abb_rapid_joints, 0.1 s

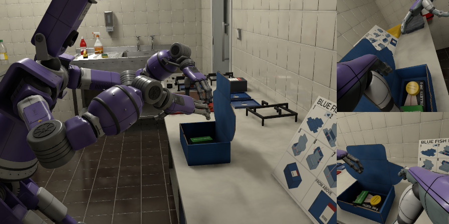R joints 80 68 -37 110 91 -55 43, 537 -205 1073, 2 65 -76, 100 5 7, 96, tips 15 -36 107, 21 130 108, 4 130 109, -13 131 105. L joints 99 20 -38 72 76 -84 -21, 621 39 1061, 0 -14 -99, -48 87 -13, 96, tips 15 12 123, 21 -106 124, 4 -107 125, -13 -107 122. Torso joints 408. Base. Camera 419 -1331 1420, 7 96 -28, 100 -8 -4
T_ROB_R: MoveAbsJ [80.1,68.4,-37.3,109.7,90.9,-54.9,42.6], vmax, fine, tool0;
T_ROB_R: g_MoveTo 96.0;
T_ROB_R: Set_thumb [14.7,-36.0,106.6];
T_ROB_R: Set_index [21.2,129.8,107.5];
T_ROB_R: Set_middle [3.8,130.2,108.5];
T_ROB_R: Set_ring [-12.9,130.8,104.7];
T_ROB_L: MoveAbsJ [99.1,19.6,-38.1,72.5,75.6,-84.4,-21.2], vmax, fine, tool0;
T_ROB_L: g_MoveTo 96.0;
T_ROB_L: Set_thumb [15.1,12.4,123.0];
T_ROB_L: Set_index [21.4,-105.5,124.3];
T_ROB_L: Set_middle [4.0,-106.8,125.1];
T_ROB_L: Set_ring [-12.5,-107.1,121.8];
Set_torso [408.4];
Set_base [0.0,0.0,0.0];

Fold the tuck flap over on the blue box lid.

T_ROB_R: MoveAbsJ [79.1,65.0,-37.3,105.1,91.0,-52.2,47.2], vmax, fine, tool0;
T_ROB_R: Set_thumb [14.3,-36.4,106.8];
T_ROB_R: Set_index [21.2,130.0,107.4];
T_ROB_R: Set_middle [3.8,130.1,108.7];
T_ROB_R: Set_ring [-12.8,131.0,104.6];
T_ROB_L: MoveAbsJ [98.5,20.7,-37.2,76.5,74.3,-83.6,-14.9], vmax, fine, tool0;
T_ROB_L: Set_thumb [15.1,12.0,122.6];
T_ROB_L: Set_index [21.3,-105.1,123.9];
T_ROB_L: Set_middle [4.1,-106.7,124.7];
T_ROB_L: Set_ring [-12.4,-107.1,121.8];
